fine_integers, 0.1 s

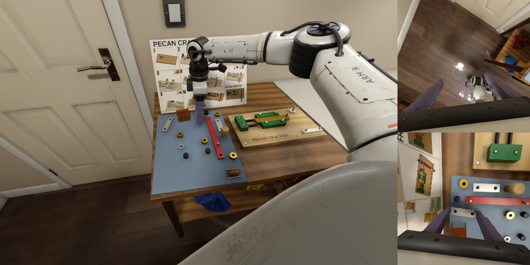R 581 -290 28, 0 0 -100, -90 43 0, 78. L 347 349 190, 0 0 -100, 33 -94 0, 128. Base. Head -29 46. Camera 140 -40 438, 61 -34 -72, -49 -87 0
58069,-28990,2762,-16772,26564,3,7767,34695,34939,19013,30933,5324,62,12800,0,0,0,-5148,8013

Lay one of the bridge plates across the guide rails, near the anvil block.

57978,-29118,5464,-16830,26528,4,6419,34661,34960,18991,30931,5323,66,12800,1,-2,-1,-5143,8012
